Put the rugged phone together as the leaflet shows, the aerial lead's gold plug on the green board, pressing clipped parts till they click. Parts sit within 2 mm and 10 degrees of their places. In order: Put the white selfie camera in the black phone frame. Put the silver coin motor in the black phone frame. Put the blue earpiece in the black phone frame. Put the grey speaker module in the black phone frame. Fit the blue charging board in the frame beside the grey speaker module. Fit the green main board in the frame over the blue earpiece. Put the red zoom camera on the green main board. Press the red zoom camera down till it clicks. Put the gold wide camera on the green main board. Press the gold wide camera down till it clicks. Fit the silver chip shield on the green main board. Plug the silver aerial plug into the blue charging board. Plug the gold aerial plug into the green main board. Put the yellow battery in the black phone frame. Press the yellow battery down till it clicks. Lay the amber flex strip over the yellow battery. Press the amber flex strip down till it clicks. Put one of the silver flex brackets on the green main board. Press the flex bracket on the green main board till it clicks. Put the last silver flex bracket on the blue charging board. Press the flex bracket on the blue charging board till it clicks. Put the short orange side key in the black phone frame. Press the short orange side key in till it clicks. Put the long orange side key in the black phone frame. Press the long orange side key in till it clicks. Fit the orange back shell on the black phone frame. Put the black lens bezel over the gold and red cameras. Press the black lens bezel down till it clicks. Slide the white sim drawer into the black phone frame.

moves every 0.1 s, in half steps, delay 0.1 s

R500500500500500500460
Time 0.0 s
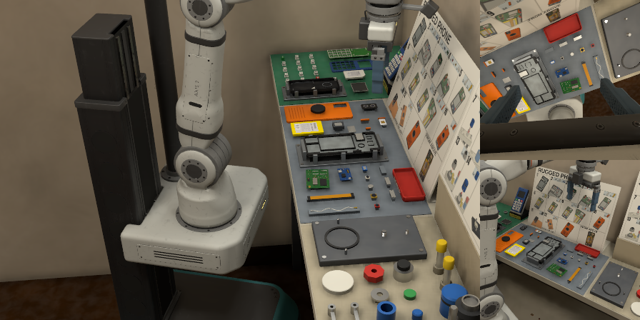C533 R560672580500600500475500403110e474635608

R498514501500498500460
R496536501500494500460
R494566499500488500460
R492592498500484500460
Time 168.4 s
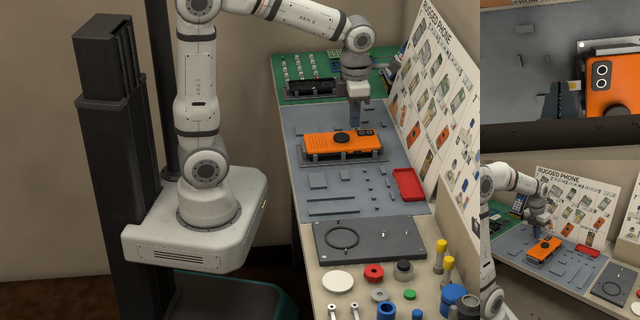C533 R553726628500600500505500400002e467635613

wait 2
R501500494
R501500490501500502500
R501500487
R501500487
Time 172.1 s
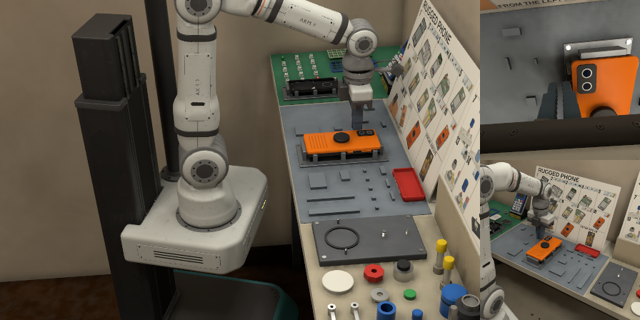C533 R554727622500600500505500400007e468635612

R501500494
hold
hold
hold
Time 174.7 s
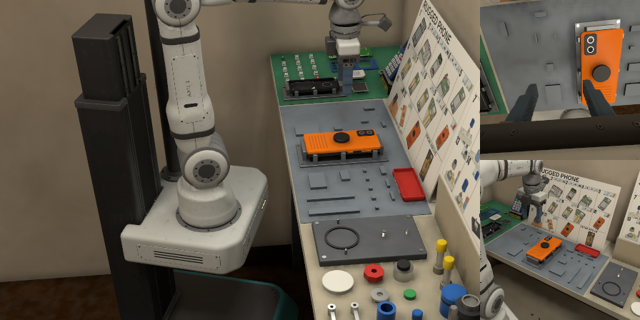C533 R547701629499600500506500400071e456635611

R500500500500500500539
R500500500
hold
hold
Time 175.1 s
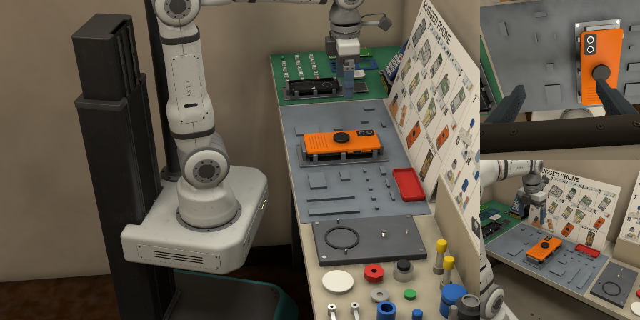C533 R547701629499600500506500400107e456635611

hold
hold
hold
hold
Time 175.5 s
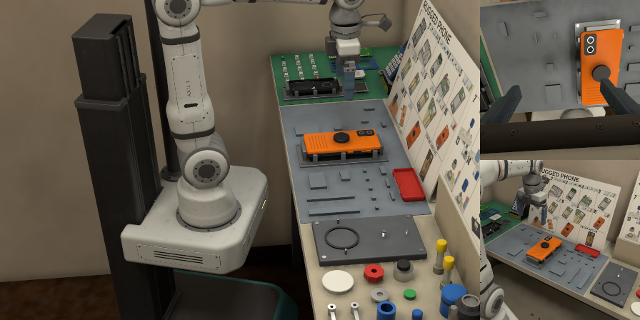C533 R547701629499600500506500400110e456635611

hold
hold
hold
hold
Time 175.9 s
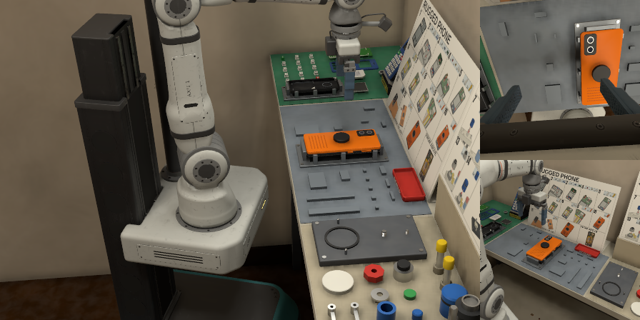C533 R547701629499600500506500400110e456635611

done
